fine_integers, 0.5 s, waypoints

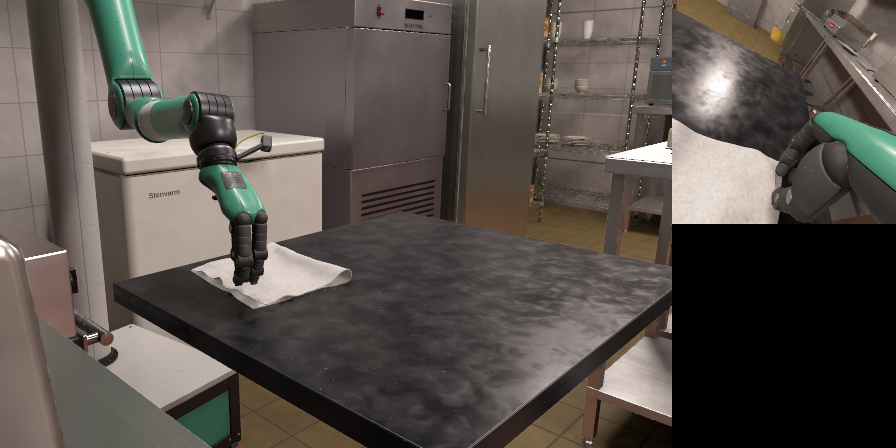R 731 -214 809, -4 1 -100, 88 -48 -4, 17, tips 22 39 154, 30 77 155, 6 77 155. Camera 1386 -866 1116, -57 78 -25, 81 59 0
73123,-21381,80856,-26782,-15913,454,1740,2153,3890,15350,2991,7659,15504,587,7680,15496

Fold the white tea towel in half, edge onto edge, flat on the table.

75106,-22079,80042,-30160,-7167,464,1631,2167,3891,15355,2988,7652,15505,606,7650,15450
